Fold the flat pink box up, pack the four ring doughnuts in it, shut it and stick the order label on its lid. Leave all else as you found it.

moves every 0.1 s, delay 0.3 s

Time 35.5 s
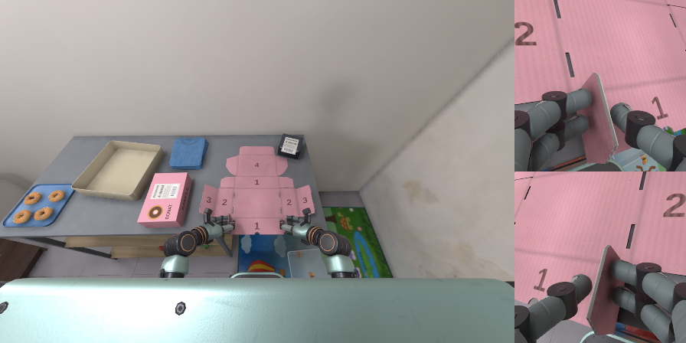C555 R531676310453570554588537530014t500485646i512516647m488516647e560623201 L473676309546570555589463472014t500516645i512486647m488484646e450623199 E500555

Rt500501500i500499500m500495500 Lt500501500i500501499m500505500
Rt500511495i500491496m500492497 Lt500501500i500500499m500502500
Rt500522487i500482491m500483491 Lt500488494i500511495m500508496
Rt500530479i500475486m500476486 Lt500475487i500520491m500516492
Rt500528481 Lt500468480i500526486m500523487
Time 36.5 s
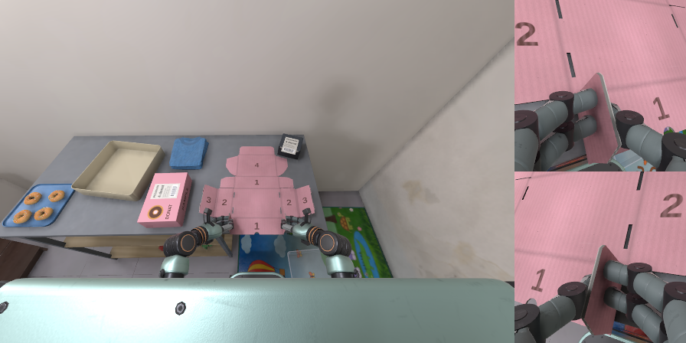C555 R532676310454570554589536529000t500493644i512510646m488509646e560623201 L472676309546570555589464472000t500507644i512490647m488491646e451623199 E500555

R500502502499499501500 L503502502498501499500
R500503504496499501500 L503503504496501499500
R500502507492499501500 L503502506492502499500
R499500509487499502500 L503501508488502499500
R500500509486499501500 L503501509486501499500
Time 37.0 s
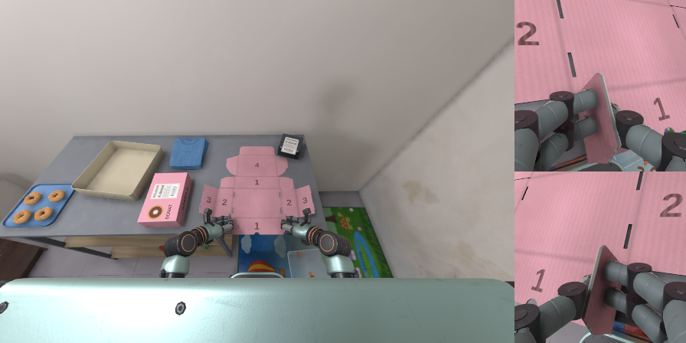C555 R532676310454570554589536528000t500493644i512510646m488509646e560623201 L472676310545570555589464473000t500507644i512491647m488491646e451623200 E500555

R500501509487499501500 L503501509486501499500
R500501508488499501500 L503501507488501499500
R500501507488499502500 L503502507488501499500
R500502507489499502500 L504502507488501499500
R500502507489498501500 L503502507488502499500
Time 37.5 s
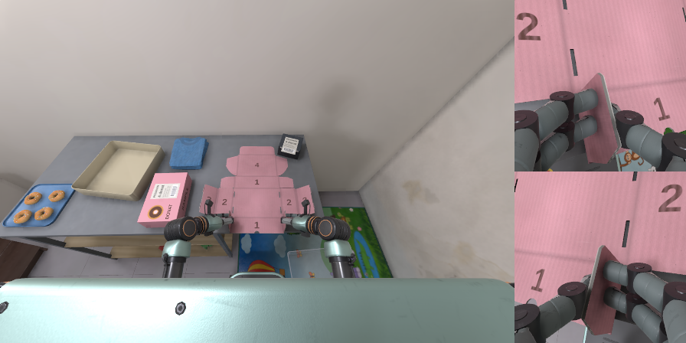C555 R532675313454579541589541521000t500493644i512510646m488509646e559628211 L472675313545579542589459480000t500508644i512491646m488491646e450627210 E500555

R499502508488498501500 L503503507488502499500
R499502508488499502500 L503503507488501499500
R500503507489499502500 L504503507488501499500
R500503507489499502500 L504503507488501498500
R499503507488499501500 L503504507488501498500
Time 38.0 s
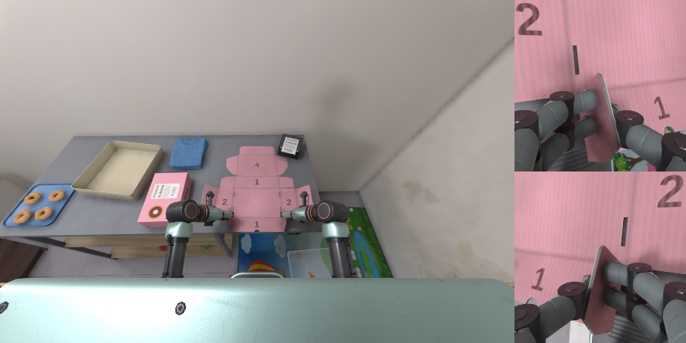C555 R532674316454585525589544513000t500493644i512510646m488509646e560631223 L472674315546585526589456488000t500508644i512491646m488492646e450631222 E500555

R499503507488499501500 L503504507489501499500
R499503505491499502500 L504504505491501499500
hold
hold
hold
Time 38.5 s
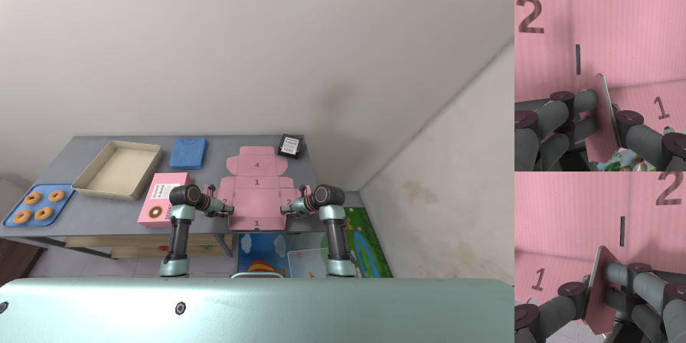C555 R532674319455589510589545505000t500493644i512509646m488509646e560632235 L472674318546588510589455496000t500508644i512491646m488492646e449632234 E500555

R499504505491499502500t500526484i500478489m500479489 L503504505491501498500t500475485i500524489m500521489
R499504510483499502500t500521489i500482492m500483492 L504505510483501498500t500480489i500519492m500517492
R499505513479499502500t500517491i500485493m500485493 L504505513479500498500t500483491i500517493m500514493
R499506514478500502500t500515492i500487494m500487494 L503507514478500499500t500485493i500515494m500513494
R500510517478500501500t500514493i500488495m500489495 L503510517478500499500t500487494i500513495m500511495
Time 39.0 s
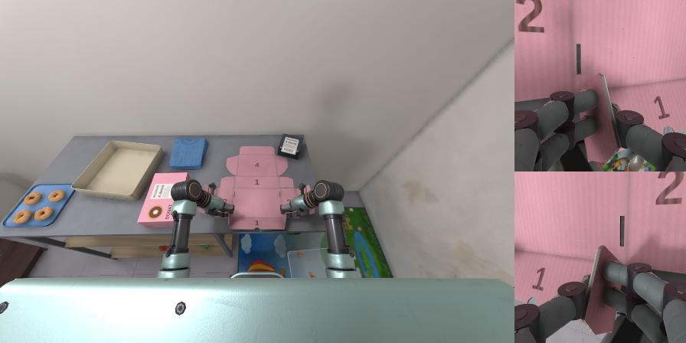C555 R532674320454589504589546502000t500493644i512509646m488509646e561632240 L472674319546589504589454499000t500508644i512491646m488491646e449632239 E500555

R500513520479500501500t500513494i500489496m500490496 L503514520480500499500t500488495i500512496
R500518522482500501500t500512494i500490496m500491496 L502519522482500499500t500489495i500511496m500509496
R499522521485500501500t500511495i500491497m500492497 L502523521485500499500t500489495
R499520517489500501500t500507497i500494498m500495499 L503521517488499499500t500493497i500507498m500505499
R499509508t500502499i500498499m500499500 L503509508t500498499i500501499m500501500
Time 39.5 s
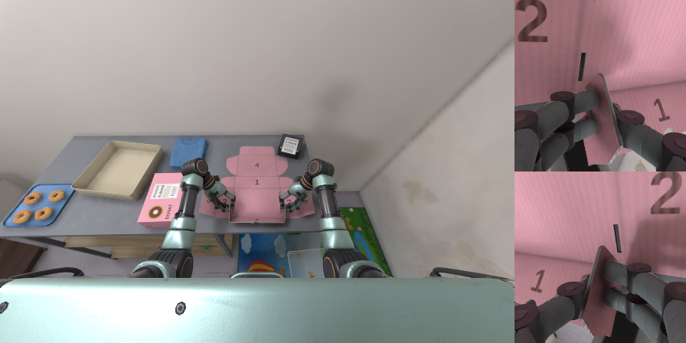C555 R532676327454584472589544485000t500492645i512509646m488509646e562628264 L472676326546585473589456515000t500509645i512491646m488492645e448628263 E500555

R500498500500500501500t500499500i500501500m500501501 L502497500500499499500t500501500i500499500m500498501
R500492494505500501500t500498500i500503500m500503501 L502492494505500499500t500502500i500497500m500497501
R500491492507500501500t500501499i500501500m500501500 L502492491508500499500t500500499i500499500m500499500
R501493491508501500500t500500499i500502500m500501500 L501493490508500500500t500500499i500498500m500499500
R501495492507501500500t500491500i500508500m500508500 L501494491506500500500t500508500i500491500m500491500
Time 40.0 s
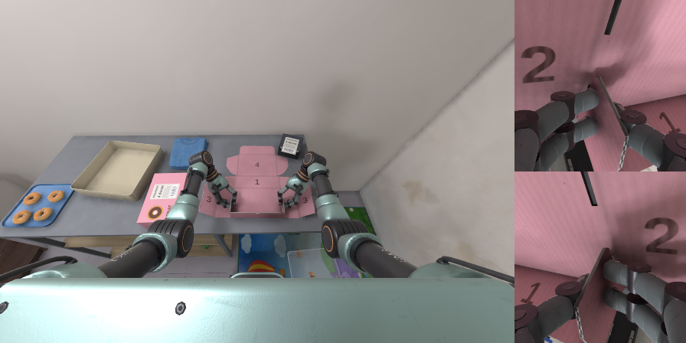C555 R531681332454578458589541479003t500490646i512510646m488509645e562621278 L472681331547578459588459522003t500511646i512491647m488491645e447621277 E500555

R501498494t500484500i500514500m500515500 L501497495t500515500i500485500m500484501
Rt500486500i500510500 Lt500512500i500488500m500487501
Rt500493500m500507500 Li500494500m500494501
R501501501m500501500 Lt500501500
hold
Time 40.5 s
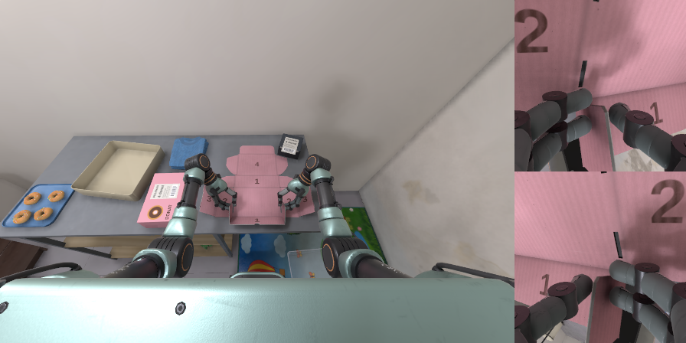C555 R531677329453582468588544483018t500483645i512518646m488517646e562626268 L473677328547582468588456517018t500518646i512483647m488483646e447626268 E500555

hold
R501501499
L500500499
hold
L501501499
hold
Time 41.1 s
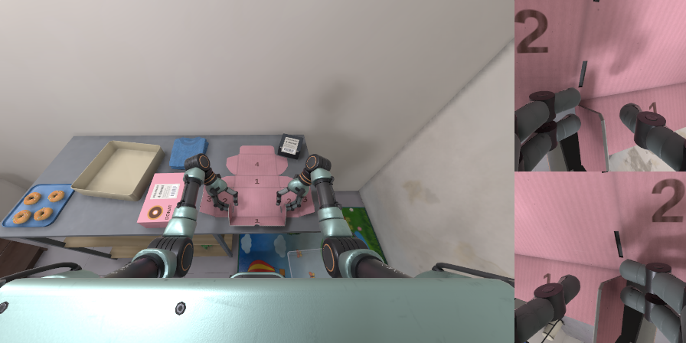C555 R531677328453582467588544483031t500475645i512523646m488523646e562626268 L473677328547582467588456518030t500524645i512477647m488477647e447626268 E500555

R501501500t500498500i500502500m500502500 L501501500501499500500t500502500i500499500m500498500
R506489504502501503500 L496488503502498497500i500498500
R514473511506503506500t500498500i500502500 L488471508504496492500
R519476526511503504500t500497500i500504500m500504500 L481472524509497495500t500504500i500496500m500496500
R520491542516502499500t500497500 L478488540515498502500
R517505553518501495500 L482503554519499507500
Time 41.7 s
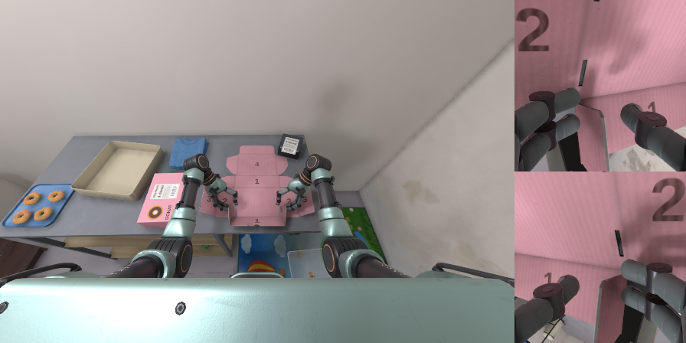C555 R532675329452582468588545483033t500474645i512524646m488524646e563626268 L472675328549582469587455518032t500525645i512476647m488476647e446626267 E500555

R514511557519500493500 L487511559520499508500
R518515551515498490500 L486516553516502510500
R527519545511496487500 L478522546512504514500
R524516529506497489500 L480518530507504512500
R513508513 L490510513
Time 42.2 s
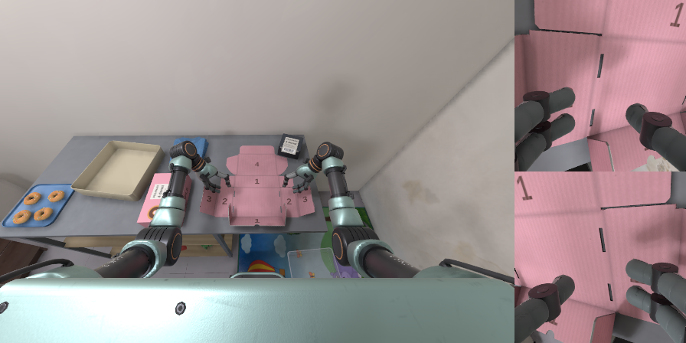C555 R540671350453588492588547492040t500471645i512528646m488528646e569622276 L462670349547588492588453509040t500529645i512472647m488472647e439622275 E500555

R503503501501500498500
hold
hold
hold
hold
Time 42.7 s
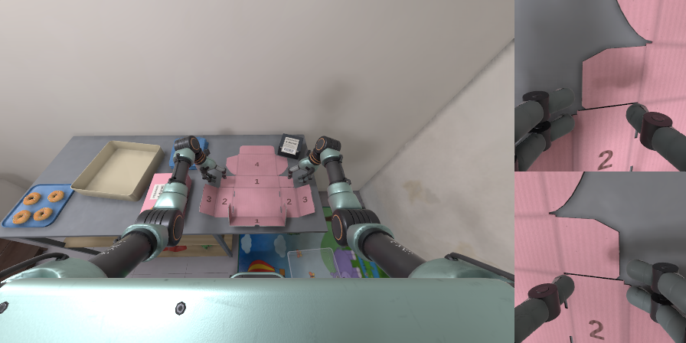C555 R548676363465594499594535500041t500471645i512528646m488528646e568616284 L454677363535594500594465500040t500529645i512472647m488472647e440616283 E500555

R499511503 L504510502
R497521506 L507520505500499501500
R494523505 L508522504
R493518502 L509517502
R493510500 L509510499500500500500
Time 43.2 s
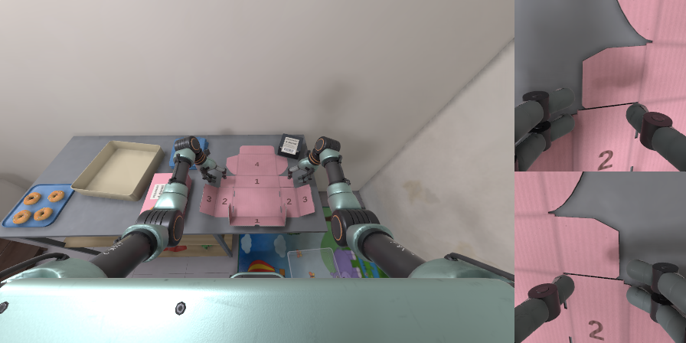C555 R548677364466594500594534500041t500471645i512528646m488528646e568616285 L455678363534594500594466500040t500529645i512472647m488472647e440616284 E500555

R494505499 L508504499
R494502500 L508502499
R494502500 L508502499
R496499500 L507499499i500499500m500499500
R497496499 L506497499
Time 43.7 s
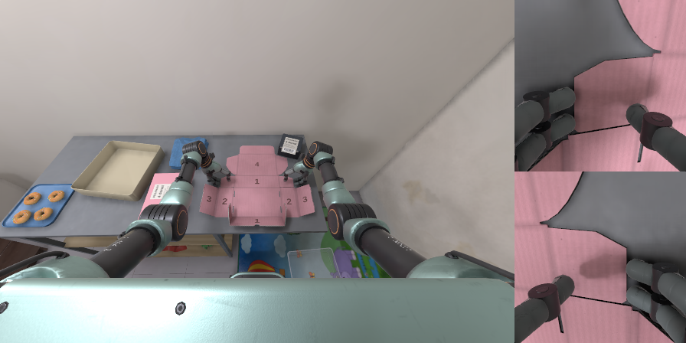C555 R544685365466594500594534500041t500471645i512528646m488528646e566614288 L459685365534594500594466501040t500529645i512473646m488473646e443614287 E500555

R499494499i500498500m500498500 L504494499
R499492500i500497500m500496500 L504492499i500502500m500502500
R498490500500499502500i500496500 L504488499500500498500i500503500m500503500
R497487499500499503500m500495500 L505486499i500504500m500504500
R494484500i500495500 L508484499500500497500i500505499m500505499
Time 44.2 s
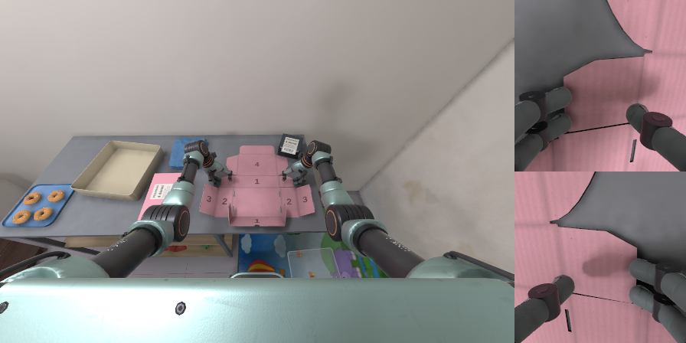C555 R543683365466594500594534500043t500471645i512531647m488531647e564614287 L460683364533594500594467501043t500529645i512470647m488469647e444615286 E500555

R492483499500500503500i500494500m500494500 L511483499500500497500m500506499
R488483499500500505500i500494499 L515482498500501496500i500506499
R486484499500500506500i500493499m500493499 L518483498500501495500m500507499
R482486499500500506500 L521486498500500493500i500507499m500507499
R480490499500500506500i500493499m500493499 L523489498500500493500m500508499
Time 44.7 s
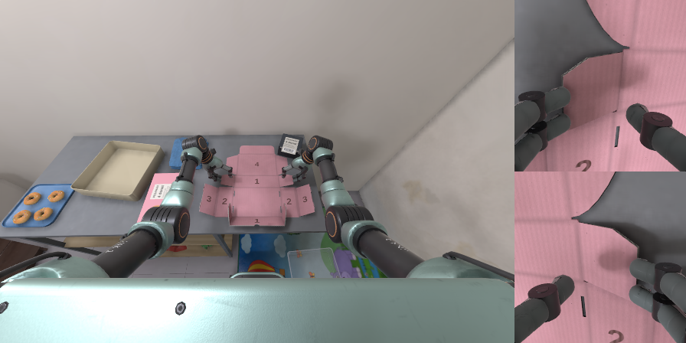C555 R541676365464593500593536501043t500471645i512531647m488531647e564615287 L462676365536593501593464501043t500529645i512469647m488469647e444615285 E500555

R477494499501500507500i500494499 L525493498501500493500i500507499
R477497499502500507500i500497499 L526498498502500494500
R478501498503500506500m500501500 L526501498503500494500i500501500
R479503498504500506500i500503500m500503501 L524503498503501494500i500497501m500497501
R481508498505499508500i500504501m500505501 L520508497505501492500i500495501m500495502
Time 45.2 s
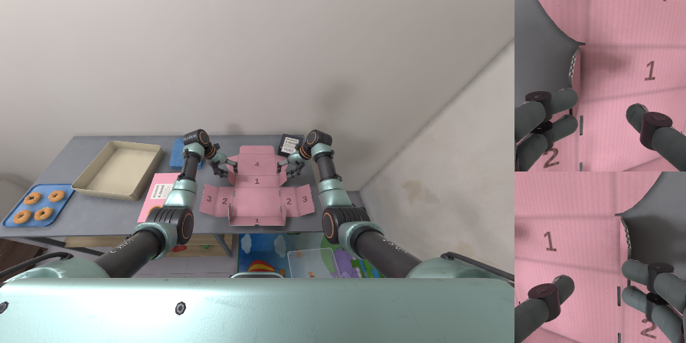C555 R533667366456590501590544501036t500471645i512523646m488523646e562616286 L471667365543590502590457500036t500529645i512476646m488476645e447616285 E500555

R484514498507499510500i500505501m500507502 L517514497507501491500i500494501m500493502
R488518497507499510500i500506501m500509502 L514518496507501490500i500493501m500491502
R490520497507499510500m500513504 L512520496507501490500m500487503
R489518498508499510500m500508502 L512518498508501490500m500492502
R490519497508499510500m500506501 L512518498507501490500i500499500m500494501
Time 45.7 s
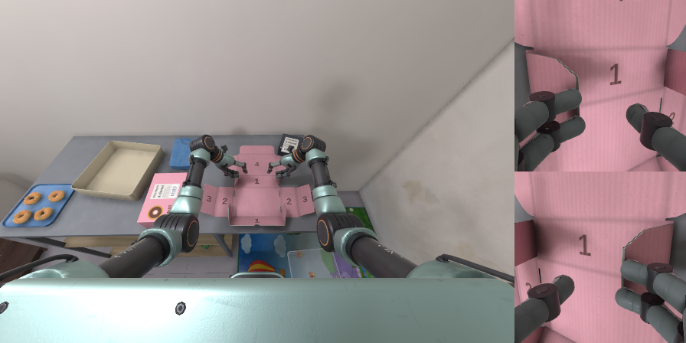C555 R521668365445583507584554506034t500471645i512525646m488518644e559618282 L482669365554584508584446495033t500529645i512476646m488482644e450619281 E500555

R492519498506499509500 L511518497505501491500
R494518499503498508500m500502500 L508517498503501493500m500498500
R497511500 L505511499502501496500
R500503500500500501500m500500499 L501503501500500499500m500500501
R507493501494501496500m500501500 L495493501494499504500m500498501
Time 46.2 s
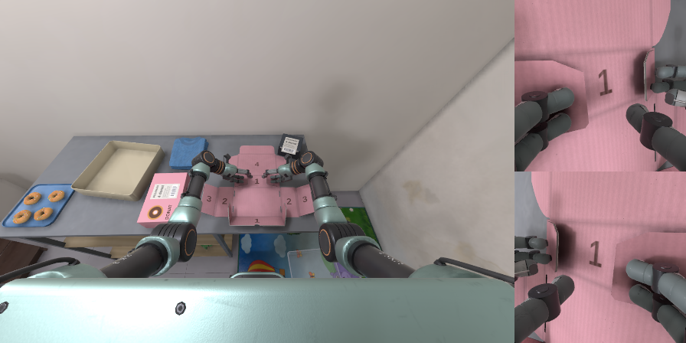C555 R516677364432572515573566515042t500471645i512528646m488531647e560621277 L488678363567572516574434487042t500529645i512472646m488469647e449621276 E500555

R514483503489501491500 L488483503489499509500m500498501
R517480505486501488500 L486480505486499512500m500499500
R516486504485501487500m500500501 L486485505485499513500
R516494504485501487500m500498500 L485494504485500513500m500501499
R518499504485500487500t500504500i500497500m500496500 L483499503485501514500t500496500i500503500m500506499
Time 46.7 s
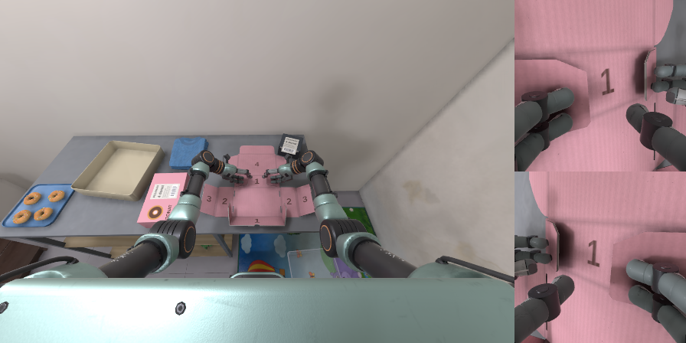C555 R517676364434574511575566511041t500471645i512528646m488530647e561620280 L486677364566574512575435491041t500529645i512472646m488470647e448620278 E500555

R521503502486499486500t500505500i500496500m500494499 L481503501486501514500t500495500i500504500
R523505501488498486500t500505500m500494500 L480504501488501515500t500495500m500505500
R516505500493498490500t500504500i500496500m500495500 L486504500493501510500t500496500i500504500m500505500
Ri500496500m500496500 Lt500497500i500504500m500504500
R502501499500500499500t500507498i500495499m500495498 Lt500492498i500505499m500506499
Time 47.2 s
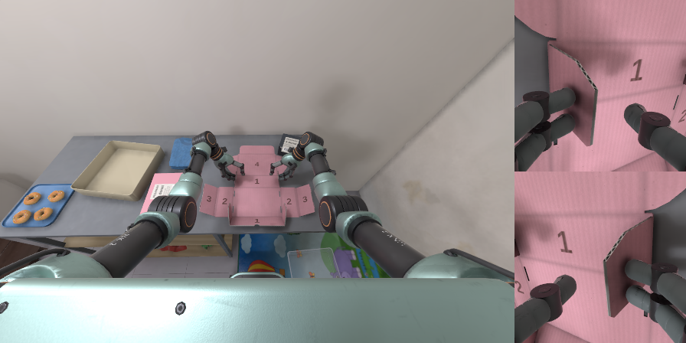C555 R527673366453588490588547495037t500474645i512526646m488527647e560609293 L477673365547588490588454506036t500527645i512474646m488474646e449609292 E500555

Rt500503500i500498500m500497500 Lt500497500i500502500m500503500
Rt500504500i500496500m500496500 L501501499t500496500i500504500m500504500
Rt500503501i500497501m500497501 Lt500497501i500503501m500504501
Rt500504501i500497501m500496501 Li500504501
Rt500504500i500496500m500495500 Lt500496500i500504500m500505500
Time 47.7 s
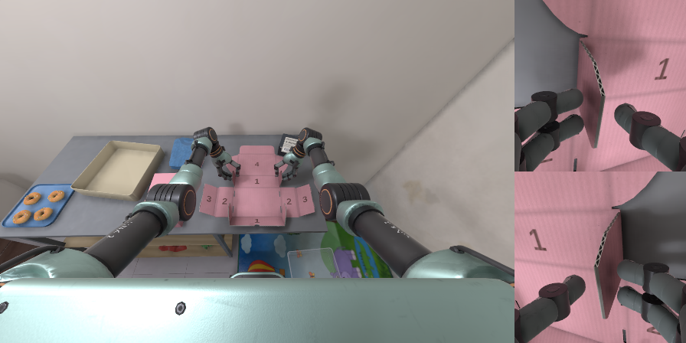C555 R531674366461591484592538494023t500480644i512521646m488520646e560604298 L472674365539591484592462508022t500519645i512479646m488480646e449604297 E500555

Rt500505500i500495500m500495500 Lt500495500i500505500m500506500
Rt500505500i500495500m500494500 Lt500495500i500505500m500506500
Rt500505500i500495500m500495500 Lt500495500i500505500m500506500
Rt500505500i500495500m500494500 Lt500495500i500505500m500506499
Rt500505500i500495500m500494500 Lt500495500i500505500m500506499
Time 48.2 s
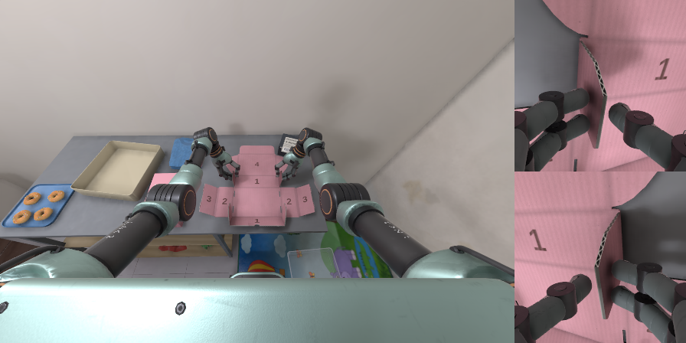C555 R531674366461591484592539494014t500485645i512516646m488515647e560604298 L472674365539591484592462508013t500515645i512484647m488485647e449604296 E500555

Rt500505500i500495500m500497500 Lt500501500i500505500m500501499
Rt500500499i500495500m500499499 Lt500501500i500505500
Rt500509496i500494497m500492496 Lt500488494i500508496m500510496
Rt500520489i500485493m500482492 Lt500475486i500516491m500519491
Rt500530480i500478487m500475487 Lt500467479i500522487m500525487
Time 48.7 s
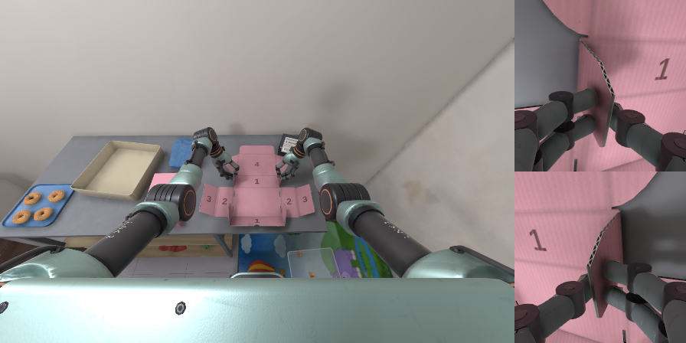C555 R531674366461591484592539494003t500491646i512510647m488510648e560604298 L472674365539591484592462508003t500510646i512490647m488490647e449604296 E500555

Rt500530480i500477487m500475487 Lt500470480
Lt500471481i500522488
hold
hold
R499501496 L502500496
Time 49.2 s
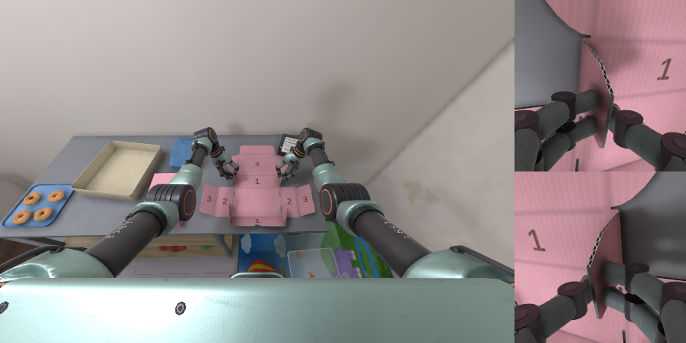C555 R531674365461591484592538494000t500493645i512508646m488508646e560604298 L472674365538591484592462508000t500507645i512492646m488492646e449604296 E500555

R499501491 L502500491
R499501487 L503501487
R499500485 L503500485
R499500487 L503500487
R500501489 L502500489
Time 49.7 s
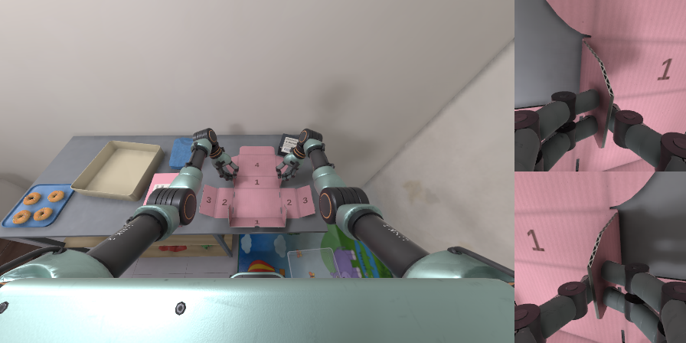C555 R531674363462591484592538494000t500493645i512508646m488508646e559606296 L472674363538591484592462508000t500507645i512492646m488492646e449606294 E500555

R500501494 L502500494
hold
hold
hold
R499502498502500501500 L503501498502500499500
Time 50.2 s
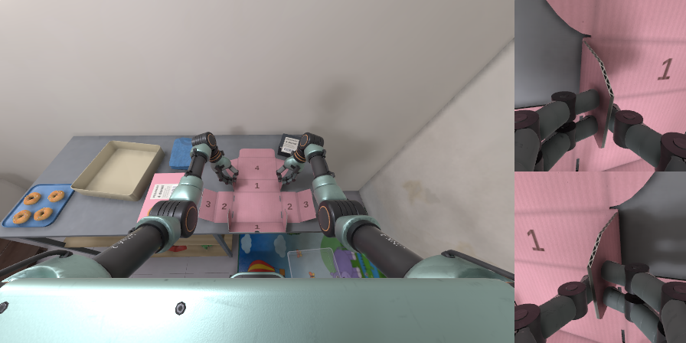C555 R531674359462591484592538494000t500493645i512508646m488508646e559612290 L472674358538591484592462507000t500507645i512492646m488492646e449612288 E500555

R499502496505500501500 L503502496505500499500
R499501492509500501500 L503501493509500499500
R499500490513501501500 L503500490513500500500
R499500489514501501500 L503500489514500500500
R499501490512500501500 L502501490512500499500
R499501492511500501500 L502501492511500499500
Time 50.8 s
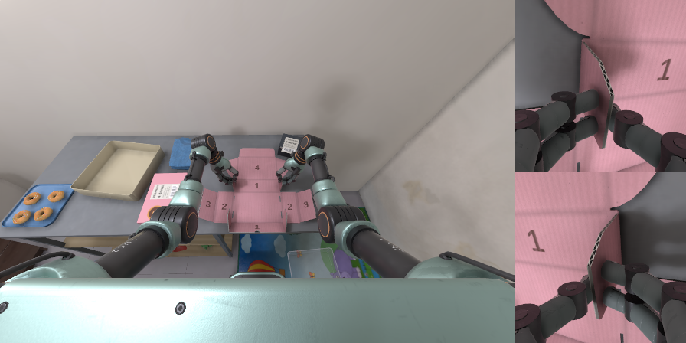C555 R531674358462592490592538497000t500493645i512508646m488508646e559616285 L472674357539592490592462505000t500507645i512492646m488492646e450616284 E500555

R499502493510500501500 L502501492510500499500
R499502493510500501500 L503502492510500499500
R500502492511500501500 L503502492511500499500
R500502492511500501500 L503502492511500499500
R499503492511500501500 L503503492511500499500
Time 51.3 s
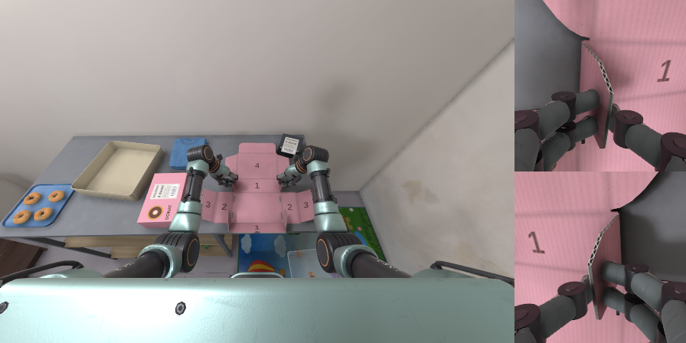C555 R531673355462592509592538505000t500493645i512508646m488508646e558625270 L472673354538592509592462497000t500507645i512492646m488492646e451625269 E500555

R499504490512500501500 L503503490512500499500
R499504489513500501500 L503504489513500500500
R500504491509500502500 L503504491
L503504496503500499500
hold
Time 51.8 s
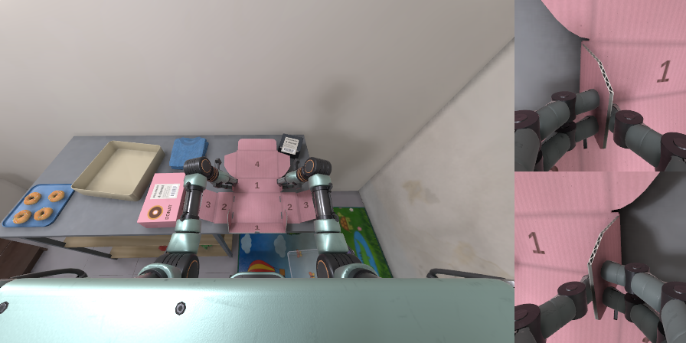C555 R531673352462589526592536512000t500493645i512508646m488508646e557629257 L472673351538589526592463489000t500507645i512492646m488493645e452629257 E500555

L502504500
hold
hold
R499509486506500501500t500527483i500479489m500478490 L503508486506500499500t500473483i500520489m500522488
R499515473510500501500t500523487i500483492m500483493 L503515473511500499500t500478488i500516492m500518491
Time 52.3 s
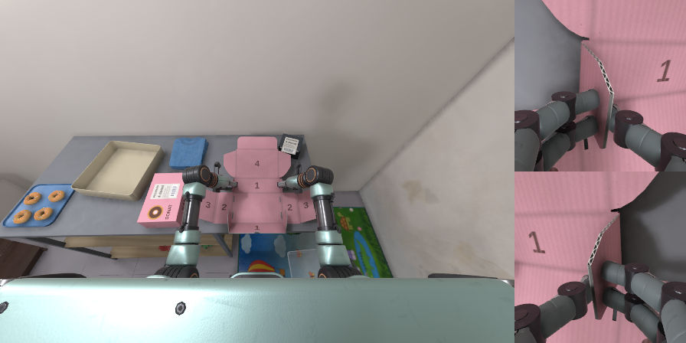C555 R531673350461586533592536515000t500493645i512508646m488508646e557631252 L472673349538586533593464487000t500507645i512492646m488493646e453631251 E500555

R500528463508500501500t500519489i500486493m500485494 L502528463508500499500t500482490i500513494m500515493
R500538464t500517491i500489495m500487494 L502538464t500484492i500510496m500514494
R499531479t500516492i500492497m500488495 L502531478t500485493i500507498m500512495
R499515495t500515493i500494499m500489496 L503514494t500486494i500505499m500511496
Rt500514493i500495499m500490496 Lt500487494m500510496
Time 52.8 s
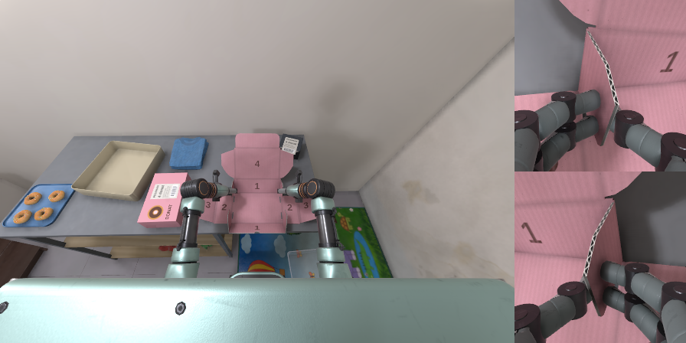C555 R531676343461582542592534518000t500492645i512507645m488508647e556632239 L472676342538582543592466483000t500508645i512493644m488493646e454632239 E500555

R500504500m500491496 Li500504500m500509496
Ri500495499 Lt500487494i500503500
Rt500513494i500496500 Lt500488494
Lt500491496i500502500m500507497
Lt500497499i500501500m500502499
Rm500491496 Lt500501500i500499500m500499500
Rt500512494 Lt500502500i500498500m500498500
Lt500503499i500496500m500496500
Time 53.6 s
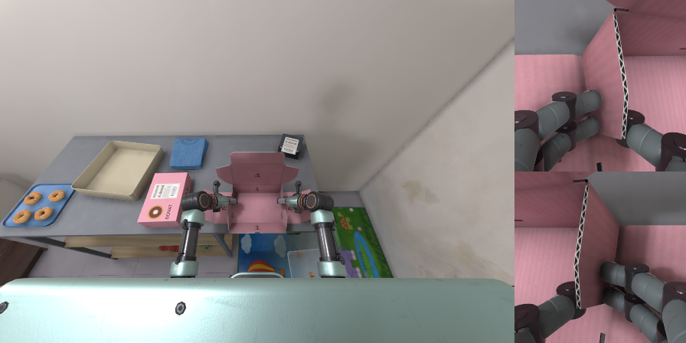C555 R531682337461582543592535519000t500491646i512507645m488508647e556632233 L473682336538582543592465483000t500509646i512493645m488493646e454632232 E500555

Lt500504499i500496500m500495500
Lt500512499i500486501m500488500
Lt500510500i500488501
Li500491501m500491500
hold
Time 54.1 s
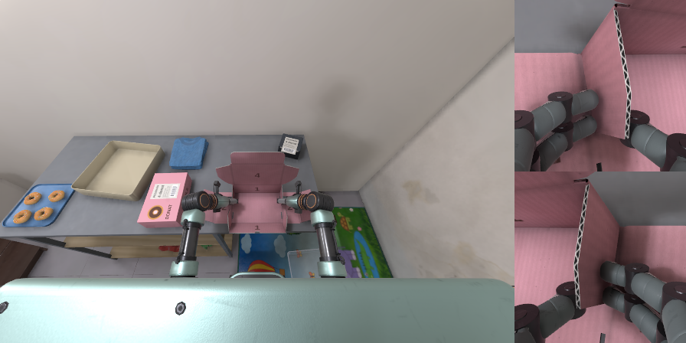C555 R531682336461582542592535519000t500491646i512507645m488508647e556632233 L473683336539582542592465483007t500513646i512490645m488489646e454632232 E500555

Ri500497500 L500498500i500499501
L495483495
L492465488500500499500
L498452480500502488500
L510448475500504476500t500496500i500504500m500503501
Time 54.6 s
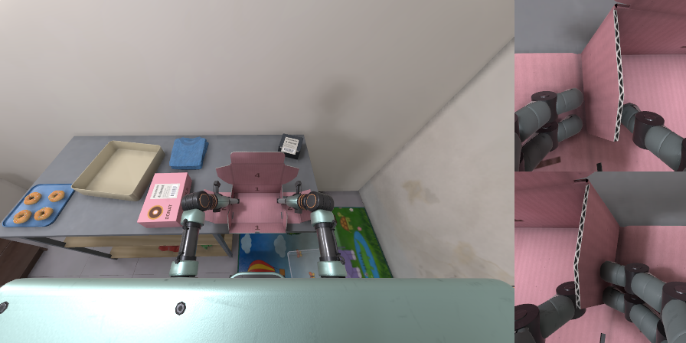C555 R531682336461582542592535519000t500491646i512507645m488508647e556632233 L473682336539582542592465483028t500523646i512479646m488478646e454632232 E500555

L521454471496503466500t500495500i500505500m500504501
L527463469490501461500t500495500i500505500m500504500
L522480468483497460500t500499500i500501500m500501500
R501505500 L512495471480495464500t500496499i500503499m500504499
L504503481485495476500t500498500i500502500m500503500
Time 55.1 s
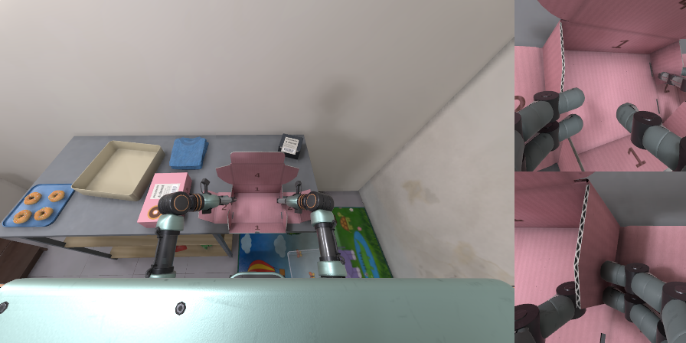C555 R531682336461582542592535519000t500491646i512508645m488508647e556632233 L475659325561568540578440481023t500520646i512481647m488480647e440631224 E500555

L501503494493498490500t500496499i500503499m500503499
Lt500493498i500506499m500505499
Lt500501500i500500501m500501500
Lt500502501i500499501
L502501501m500498501
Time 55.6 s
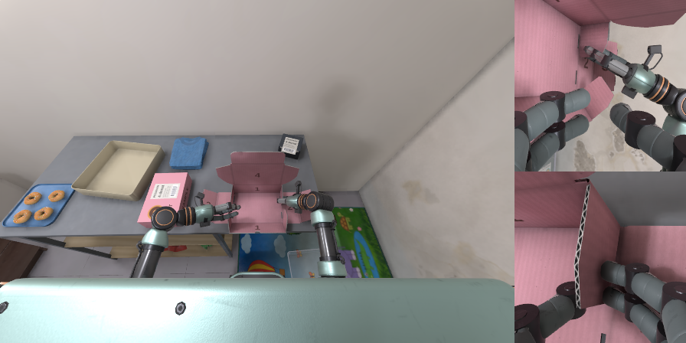C555 R531682337461582542592535519000t500491646i512508645m488508647e556632233 L481653313586539532540409503015t500516645i512484646m488484646e428628216 E500555

L502507502501500500500
L503516503
L503521504
L502518503
L501513504500500500500
